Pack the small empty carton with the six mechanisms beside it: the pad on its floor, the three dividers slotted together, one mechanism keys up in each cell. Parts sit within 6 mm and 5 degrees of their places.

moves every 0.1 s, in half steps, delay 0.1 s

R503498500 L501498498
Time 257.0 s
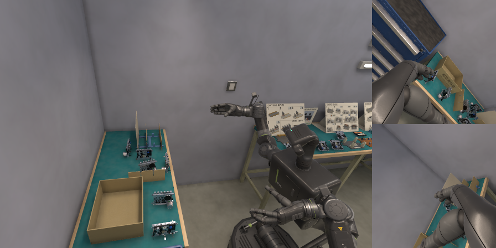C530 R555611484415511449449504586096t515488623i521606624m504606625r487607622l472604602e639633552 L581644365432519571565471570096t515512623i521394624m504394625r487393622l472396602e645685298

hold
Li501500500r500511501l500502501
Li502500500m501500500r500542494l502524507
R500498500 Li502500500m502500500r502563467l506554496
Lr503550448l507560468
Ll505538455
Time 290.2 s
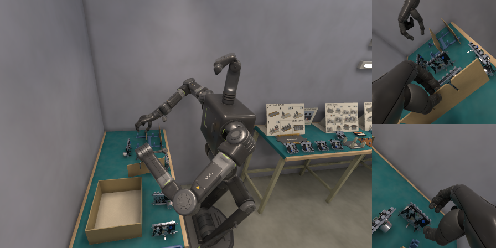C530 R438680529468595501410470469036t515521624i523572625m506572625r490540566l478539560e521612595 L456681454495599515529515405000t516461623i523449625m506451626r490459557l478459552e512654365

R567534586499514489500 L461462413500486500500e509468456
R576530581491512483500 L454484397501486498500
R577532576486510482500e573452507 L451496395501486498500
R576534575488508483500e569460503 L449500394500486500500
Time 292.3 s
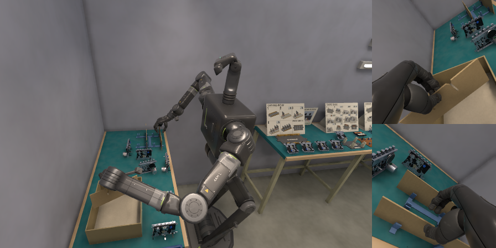C530 R464700558484599498403484482028t515525624i523568625m506568625r490540566l478539560e540602598 L430675400492599514546516413000t515461623i523449625m506451626r490457556l478459551e516644352

R504536498t500503500i500496500m500496500 L503502500502516501500t502463478m497522484
R504528498t500503500i500496500m500496500 L501504498500512500500
R501514498t500504500i500496500m500496500 L502518497500508500500
Ri500496500m500496500 L502534497
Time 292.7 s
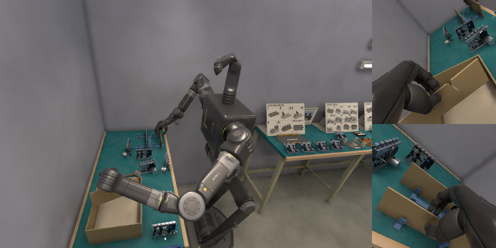C530 R465706558484599498403484482020t515529624i523563625m506564625r490540566l478539560e537605598 L430677400493599515538517409000t515461623i523449625m506451625r490457556l478459551e514644354

Rt500504500i500496500m500496500 L502542497500512500500
Rt500504500i500496500m500496500 L501536498500520500500
Ri500496500m500496500 L500532500500528500500
Rt499504500i500496500m500496500 L500530500500530500500
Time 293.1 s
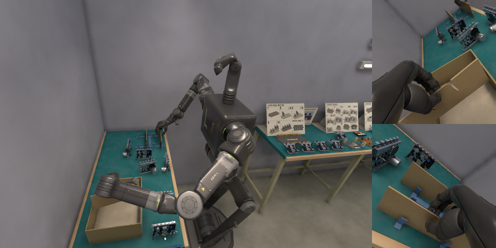C530 R465706558484599498403484482010t516533624i523558625m506558625r490540566l478539560e537605598 L431685400495599516526517405000t515461623i523449625m506451625r490457556l478459551e512646358

Rt499504500i500496500m500496500 L500532497500532500500
Rt500504500i500496500m500495500 L500538497500530500500
Rt500504500i500495500m500495500 L501552498500518500500
Rt500504500i500496500m500496500 L501564498
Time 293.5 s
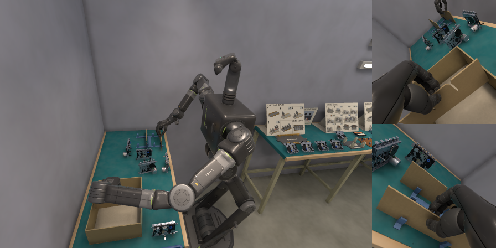C530 R465706558484599498403484482001t515537625i524553626m506553626r490540566l478539560e537605598 L431695400498599517508517402000t515461623i523449625m506451625r490457556l478459551e506646365

Rt501508497i499497498m500497498l501500499 L502560497
Rt503525489i497490495m499490494r500500498l501501498 L501544498499500502500
Rt506538478i495483490m498483488r500500497l501500497 L501524498
R501498498t506540475i495480489m498480487r500500497l501500497
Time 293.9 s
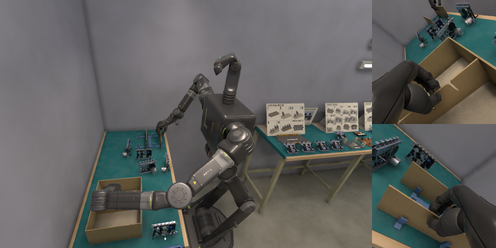C530 R465706558484599498403484482000t515540623i524552625m506553625r490540564l479539558e537605598 L431703400497599516507517402000t515461623i523449625m506451625r490457556l478459551e505648368

Rt506539476i494480489r500500497l501500497
Ri493480490r500500497
Rm498480487r500500497l500500498 Lt501463479
Rr500500497l500500498 L501498498501500498500
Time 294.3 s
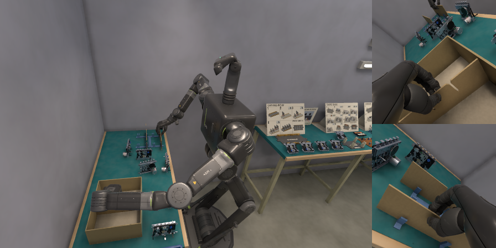C530 R465706558484599498403484482000t515541623i524552625m506552625r490540561l479539555e537605598 L431703400497599516507516402000t515461623i523449625m506451625r490457556l478459551e505648368

hold
Ri494479489r500501497l500501498 L501498498503500500500
L501502498
L501506498
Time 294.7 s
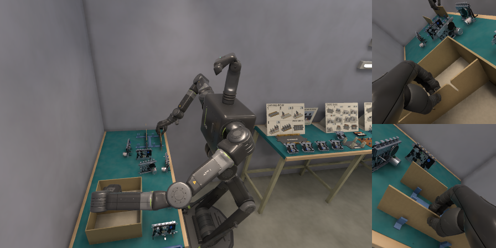C530 R465706558484599498403484482000t515541623i524552625m506552625r491540557l479540552e537605598 L431703400498598517508518402000t515461623i523449625m506451625r490457556l478459551e505648369

Rr499501499l500501499 L500506500
L500504500
L501502498
Rr500502499l500501499
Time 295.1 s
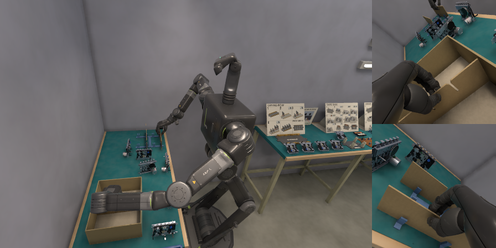C530 R465706558484599498403484482000t515541623i524552625m506552625r490541557l478541551e537605598 L431704400498598518508518402000t515461623i523449625m506451625r490457556l478459551e505648369

hold
hold
Lt499480492i498510496m498512493
Lt500501500i500501500m500501500
Li500499500m500499500
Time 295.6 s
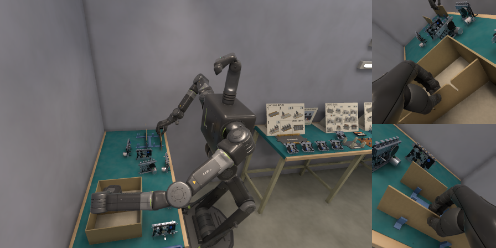C530 R465706558484599498403484482000t515541623i524552625m506552625r490543556l478542551e537605598 L431704400498598518508518402000t515463624i523448625m508451626r490457556l478459551e505648369

Lt499501500i500498500m499498500
Lt499501499i500498499m500498499
Li500497500m500498500
Lt500501500m499498500
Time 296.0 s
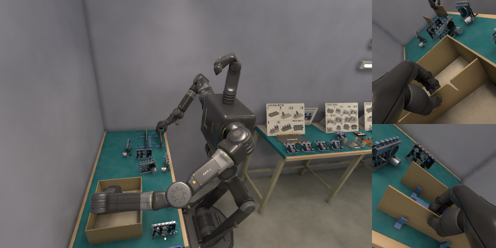C530 R465706558484599498403484482000t515541623i524552625m506552625r490543556l478542551e537605598 L431704400498598517508518402003t515465623i523446625m507448625r490457556l478459551e505649369

Lt500501500
Lt500500501i500499500m499495500r500502503l500500502
Lt500498501i500499500r500503504l500501503
Lr500500505l501502506
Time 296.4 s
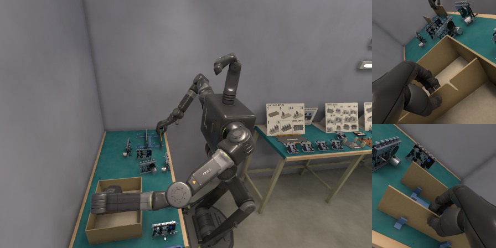C530 R465706558484599498403484482000t515541623i524552625m506552625r490543556l478542551e537605598 L431704400498598517508518402006t515465624i523444625m506444626r490459559l478459553e505649369

Lt500499500i500499500r500501503
Lr500500502l500500503
Lr500500502l500500502
Lr500500502l500500502
Lr500500502
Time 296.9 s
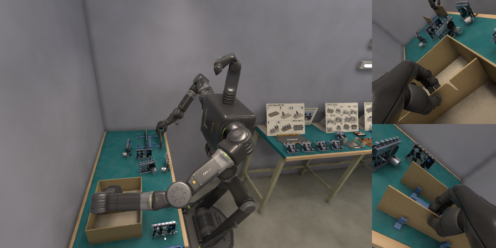C530 R465706558484599498403484482000t515541623i524552625m506552625r490543556l478542551e537605598 L431704400498598517508518402006t515464624i523443625m506442626r490459563l478461558e505649369

L501496498r500500502
L501494498r500500502l501500501
L501492498
L501490498
L501490498
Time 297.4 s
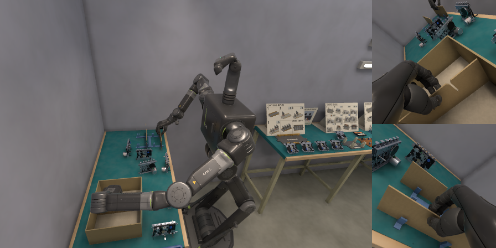C530 R465706558484599498403484482000t515541623i524552625m506552625r490543556l478542551e537605598 L431703400498598517508518402006t515464624i523443625m506442626r490459565l479461560e505648369

Ri494478488 L501492498
L501492498
L500492497
hold
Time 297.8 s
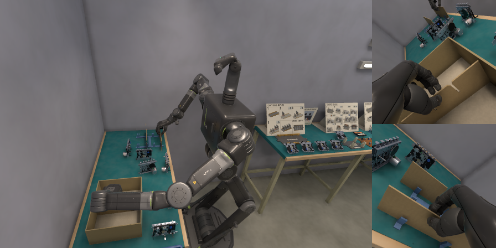C530 R465706558484599498403484482000t515541623i523552625m506552625r490543556l478542551e537605598 L431701400498598517507518402006t515464624i523443625m506442626r490459566l479461560e505648368

hold
hold
Lt500503500i500496500m500497499
hold
Lm500497500
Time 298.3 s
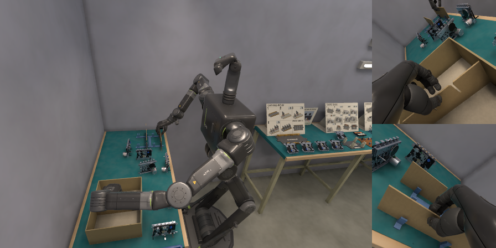C530 R465706558484599498403484482000t515541623i523552625m506552625r490543556l478542551e537605598 L431701400498598518508518402011t515466624i523440625m506440625r490459566l479461560e505648368

hold
hold
hold
L501498498500496500500t500503500i500498500m500498500
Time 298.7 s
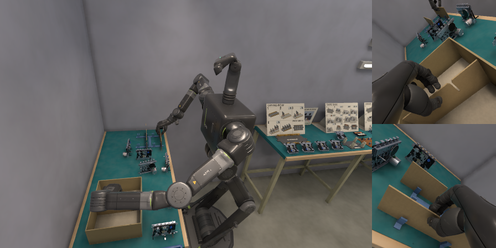C530 R465706558484599498403484482000t515541623i523552625m506552625r490543556l478542551e537605598 L431701400498598518508518402013t515467624i523439625m506439625r490459566l479461560e505648368

L501496498498492499500
Rt507538478m498479487 L502496497498490499500
L502496497498488499500e514502483
L502498497500488500500
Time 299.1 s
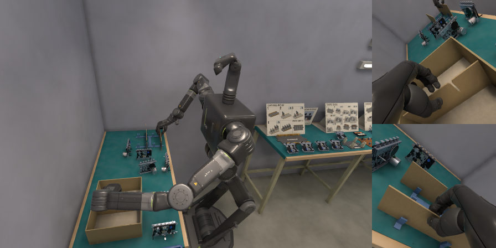C530 R465706558484599498403484482000t515541623i523552625m507552625r490543556l478542551e537605598 L431701400498599516514516402017t515470624i523437625m506437625r490459566l479461560e507649366

L502498497500488500500
L501500498500488500500
L501504498498490499500
L501510498
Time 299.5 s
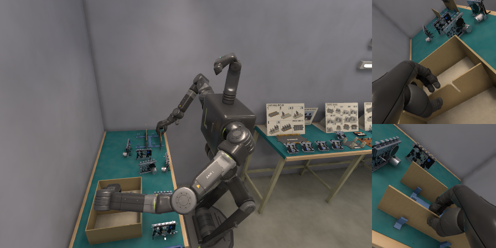C530 R465706558484599498403484482000t515540623i523552625m507552625r490543556l478542551e537605598 L431701400497599516522516404017t515470624i523437625m506437625r490459566l479461560e510650364

L501514498500498500500
L501512498
hold
hold
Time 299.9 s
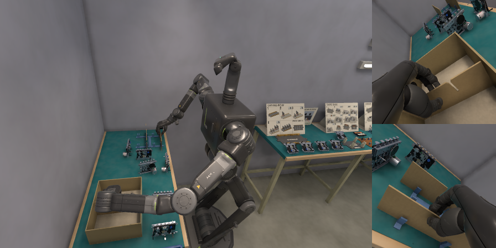C530 R465706558484599498403484482000t515540623i523552625m507552625r490543556l478542551e537605598 L431704400497599515523516404017t515470624i523437625m506437625r490459566l479461560e510651364

hold
L500498497t500496500i500504500m500505500
hold
Lt500496500m500505500
L500498500t500497500i500504500m500505500
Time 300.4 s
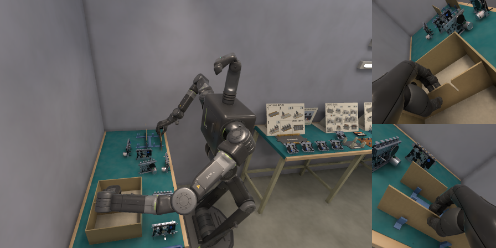C530 R465706558484599498403484482000t515540623i523552625m507552625r490543556l478542551e537605598 L431704399497599515523516404010t515466624i523440625m506441625r490459566l479461560e510651364

Lt500497500m500505500
Lt500497501i500504501m500505500
Lt500497500i500504500m500504499
Li500505500m500501500
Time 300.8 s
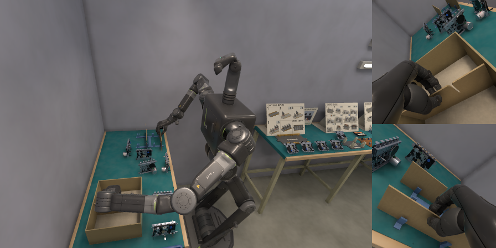C530 R465706558484599498403484482000t515540623i523552625m507552625r490543556l478542551e537605598 L430703400497599515523516404003t515463625i524444626m506447626r490459566l479461560e510651365

Lt501491497i499504498m500504498
Lt503475489i497511495m499512493r500500498l500500498
Lt506462478i496518490m498519487r500500497
Lt506460475i496520489m498521486l500500497
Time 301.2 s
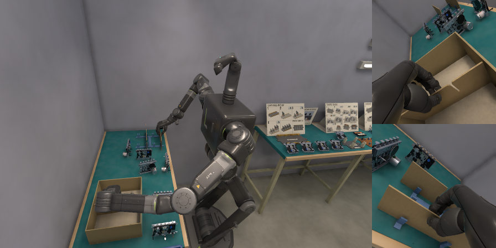C530 R465706558484599498403484482000t515540623i523552625m507552625r490543556l478542551e537605598 L430703400497599515523516404000t515460624i523447625m506448625r490459564l479461559e510651365

Lt506461476m498520487r500500497
L501496498t506462477i497521489r500500497l501499498
L501492498l501499498
L501490498497504500500r500500497l500499498
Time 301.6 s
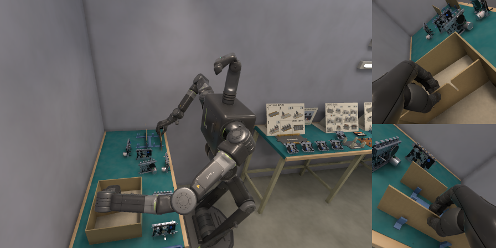C530 R465706558484599498403484482000t515540623i523552625m507552625r490543556l478542551e537605598 L430703400497599515523516404000t515459623i523447625m506448624r490459561l479460556e510651364

L501494498494510501500
L501498498494512501500t505462477i495520489r500499497l500500498
L501500498496508499500
L501502498l500499498
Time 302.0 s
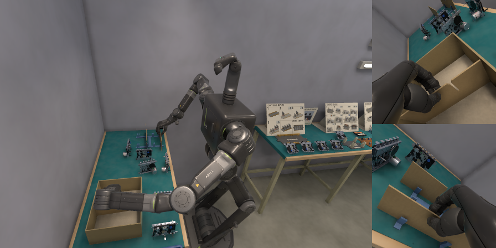C530 R465706558484599498403484482000t515540623i523552625m507552625r490543556l478542551e537605598 L431702399498599512517512402000t515459623i524448625m506448625r490459557l479459553e508649365

L501504498r499499499l500499498
L501506498
L501508498
L501508498
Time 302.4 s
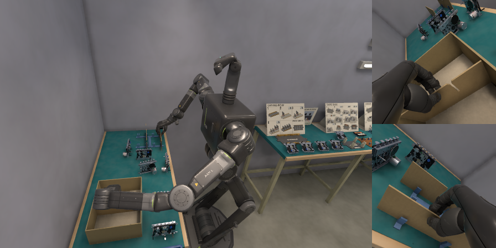C530 R465706558484599498403484482000t515540623i523552625m507552625r490543556l478542551e537605598 L431704399498599512516512402000t515459623i524448625m506448625r490458557l478458551e508649366

hold
hold
L501496498
L501490498502500501500
Ri495479489m497479486 L501490496504500501500
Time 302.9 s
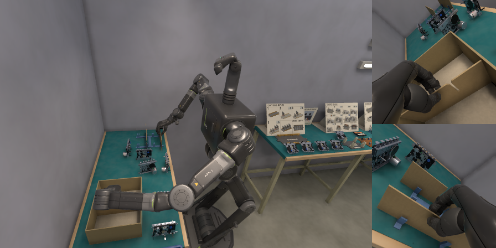C530 R465706558484599498403484482000t515540623i523552625m507552625r490543556l478542551e537605598 L431704400498599512516512402000t515459623i524448625m506448625r490458557l478458551e508649366

L501494496509498502500
hold
hold
L500502497
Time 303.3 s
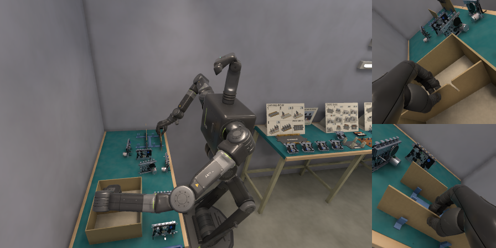C530 R465706558484599498403484482000t515540623i524552625m507552625r490543556l478542551e537605598 L431703399497599516517516403000t515459623i524448625m506448625r490458557l478458551e508650366

L500506497
L501508498
L501506498
L501504498
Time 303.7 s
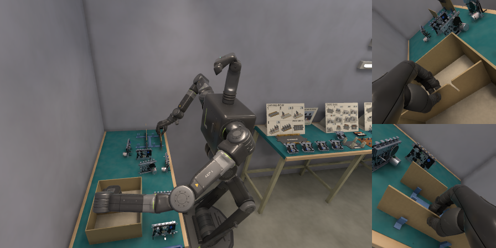C530 R465706558484599498403484482000t515540623i524552625m507552625r490543556l478542551e537605598 L430704399497599516517516403000t515459623i524448625m506448625r490458557l478458551e508650366

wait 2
Lt502479491i497510495m499511494
Lt500501500i500501500m500501500
Li500499500m500499500
Lt500501500i500499500m500499500
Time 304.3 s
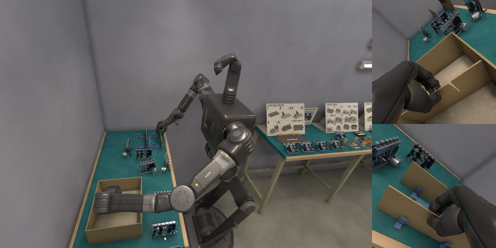C530 R465706558484599498403484482000t515540623i524552625m507552625r490543556l478542551e537605598 L430704399497599516517516403000t515461624i524447625m506447625r490458557l478458551e508650366

Lt500501500i500498500m500498500
hold
Lt500501499m500499499
hold
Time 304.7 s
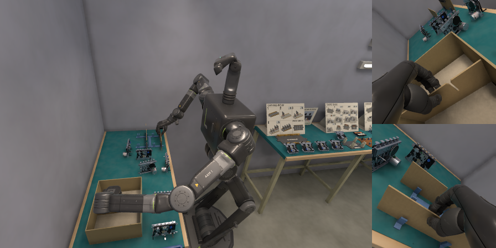C530 R465706558484599498403484482000t515540623i524552625m507552625r490543556l478542551e537605598 L430705399497599516517516403003t515463623i524445625m506445625r490458557l478458551e508650366

hold
Lt500500501i500499500m500498501r500501504l500501503
Lt500500501
Lt500501501i500498500l501503504
Lm500499500r500502504l501501504
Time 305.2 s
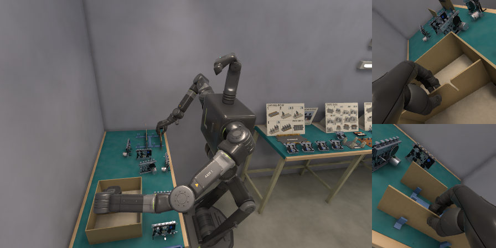C530 R465706558484599498403484482000t515540623i524552625m507552625r490543556l478542551e537605598 L430705399497599516517516403005t515463624i524444625m506443625r490459560l478460554e508650366

Ll501501504
L501496498r500501503
L501492498r500500502l500500502
L502490497
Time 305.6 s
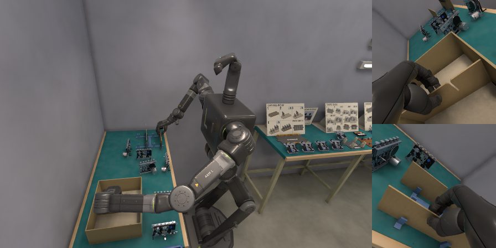C530 R465706558484599498403484482000t515540623i524552625m507552625r490543556l478542551e537605598 L431704399497599516517516403006t515464624i524443625m506443625r490461564l479461558e508650366

L502490497r500499502l500500501
L501490498
L500490500
L501490498
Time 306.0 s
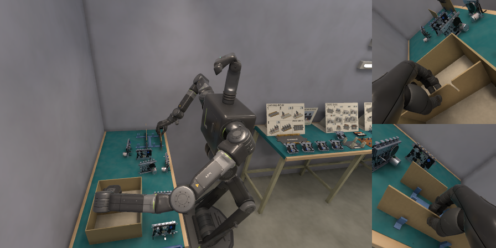C530 R465706558484599498403484482000t515540623i524552625m507552625r490543556l478542551e537605598 L431702399497599516517516403006t515464624i524443625m506443625r490460566l479461559e508650365

L501492498
L501494498
hold
hold
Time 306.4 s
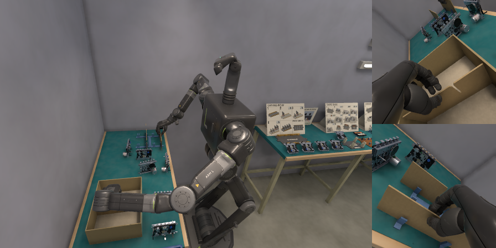C530 R465706558484599498403484482000t515540623i524552625m507552625r490543556l478542551e537605598 L431701399497599516517516403006t515464624i524443625m506443625r490460566l479461559e509650365

hold
Lt500503500i500497500m500497500
hold
Lm500497500
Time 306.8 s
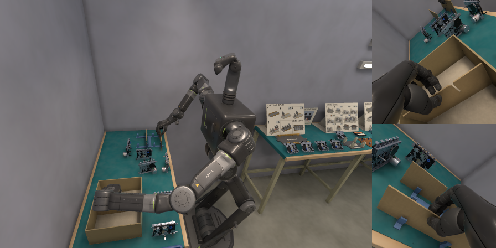C530 R465706558484599498403484482000t515540623i524552625m507552625r490543556l478542551e537605598 L431701399497599516517516403009t515465624i524441625m506441625r490460566l479461559e508650365

hold
hold
hold
L501498498500496500500t500503500i499498500m500498500
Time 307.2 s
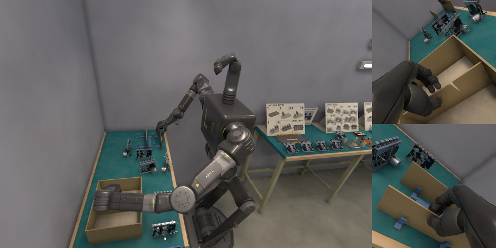C530 R465706558484599498403484482000t515540623i524552625m507552625r490543556l478542551e537605598 L431701399497599516517516403012t515467624i524440625m506439625r490460566l479461559e508650365

L501498498500492500500
L501500498500490500500
L501504498500492500500
L501510498
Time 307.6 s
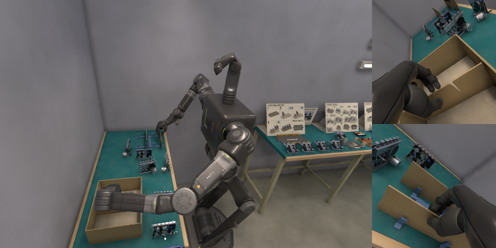C530 R465706558484599498403484482000t515540623i524552625m507552625r490543556l478542551e537605598 L431701399496599515522516404017t515469624i523438625m507437625r490460566l479461559e510651364

L501514498
Rt506537478i495480489m497478485 L500510500
L501504498
hold
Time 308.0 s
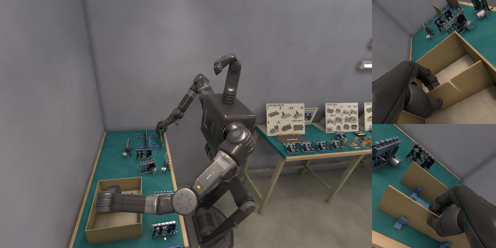C530 R465706558484599498403484482000t515540623i523552625m507552625r490543556l478542551e537605598 L430704399496599515523516404017t515469624i523438625m507437625r490460566l479461559e510651365

hold
L501498498500498500500t500496500i500504500m500505500
hold
L501498498i500504500m500505500
Lt500497500i500504500m500505500
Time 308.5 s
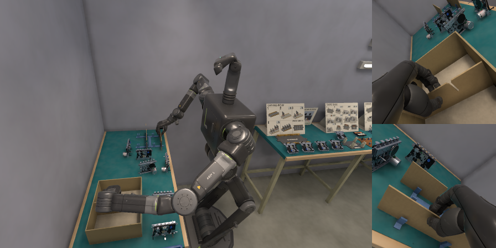C530 R465706558484599498403484482000t515540623i522552625m506552625r490543556l478542551e537605598 L431704399496599515524516404010t515466624i523441625m507441625r490460566l479461559e511652364

Li500504500m500505500
Lt500497500i500504500m500505500
Lt500497500i500505500m500504500
Lt500497500i500505500
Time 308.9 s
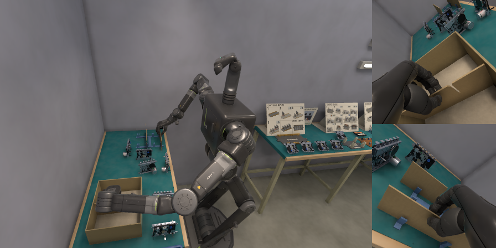C530 R465706558484599498403484482000t515540623i522552625m506552625r490543556l478542551e537605598 L431704399496599515524516404002t515464624i523446625m507447626r490460566l479461559e511652364

Lt501493498i499503499m499504498r500500499
Lt503476490i498509495m498512493r500500497l500499498
Lt505462478i496516490m498519487l501500497
Lt506461476i495519489m499520487r500500497l501499497
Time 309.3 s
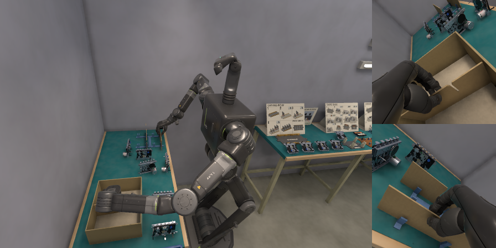C530 R465706558484599498403484482000t515540623i522552625m506552625r490543556l478542551e537605598 L431704399496599515524516404000t515461624i523448625m504449625r490460564l478461558e511652364

Li495520489r500500497l501499498
L501496498i495521489r500500497l501500498
L501492498m498520487r500500497l500500498
L501490498498504499500t504463478l500500498
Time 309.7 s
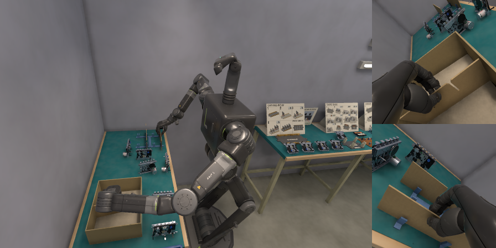C530 R465706558484599498403484482000t515540623i522552625m506552625r490543556l478542551e537605598 L431703399496599515524516404000t516459623i523447625m506449625r490460561l479460555e511651364

L500492500498508499500r500499497l500500498
L502498501497514500500
L502500501497516500500r500499498l500499498
L502500501497512500500
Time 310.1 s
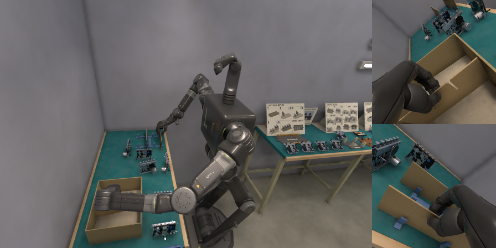C530 R465706558484599498403484482000t515540623i522552625m506552625r490543556l478542551e537605598 L431703400497599514517514403000t516459623i523447625m506449625r490459558l479460553e508650366

hold
L502502497r500499499l500499499
L502504497
L501508498
